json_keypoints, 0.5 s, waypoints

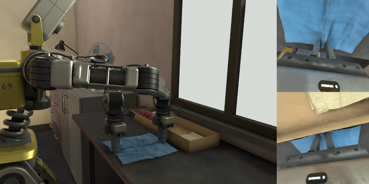R 528 -137 13, 0 0 -100, -1 -100 0, 20. L 301 -134 13, 0 0 -100, -2 -100 0, 20. Base. Camera -32 -946 414, 47 87 -18, 88 -47 1
{"right": {"points": [528.4, -136.7, 133.3, 528.7, -116.7, 13.3, 528.2, -156.5, 13.3]}, "left": {"points": [301.1, -134.1, 133.3, 300.9, -154.3, 13.3, 301.8, -114.2, 13.3]}, "base": [0.0, 0.0, 0.000]}

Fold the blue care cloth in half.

{"right": {"points": [528.4, -136.8, 132.3, 528.7, -118.9, 12.3, 528.2, -154.5, 12.3]}, "left": {"points": [300.6, -133.8, 132.3, 300.5, -151.9, 12.3, 301.3, -115.7, 12.3]}}
